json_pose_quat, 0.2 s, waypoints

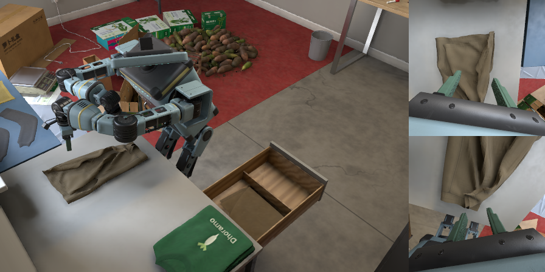R 303 -14 327, -11 -3 -99, 54 -84 -3, 44. L 555 -49 371, 12 -4 -99, -29 -96 0, 70. Base. Camera 913 1280 1558, -50 -54 -68, -75 66 2
{"right": {"position": [0.303, -0.014, 0.327], "rotation": [0.000, 0.958, 0.281, -0.056], "gripper": 0.044}, "left": {"position": [0.555, -0.049, 0.371], "rotation": [0.012, 0.987, -0.146, 0.065], "gripper": 0.070}, "base": [0.000, 0.000, 0.000]}

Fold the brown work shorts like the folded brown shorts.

{"right": {"position": [0.301, -0.009, 0.319], "rotation": [0.002, 0.933, 0.356, -0.047]}}
